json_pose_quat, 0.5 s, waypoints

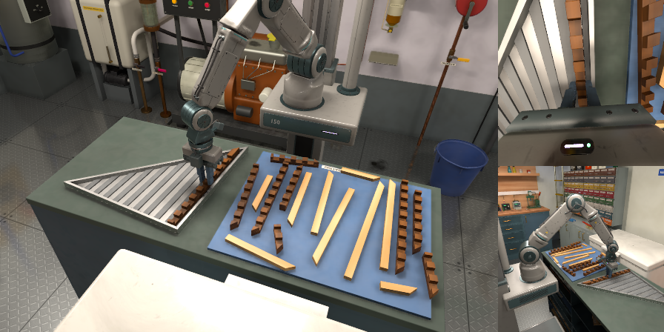R 526 -177 36, 0 5 -100, 11 99 5, 18. Base. Camera 1287 242 791, -73 -27 -63, -35 94 0
{"arm": {"position": [0.526, -0.177, 0.036], "rotation": [0.001, 0.056, 0.998, 0.025], "gripper": 0.018}, "base": [0.000, 0.000, 0.000]}

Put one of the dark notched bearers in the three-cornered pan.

{"arm": {"position": [0.527, -0.176, 0.035], "rotation": [0.001, 0.055, 0.998, 0.012], "gripper": 0.030}}
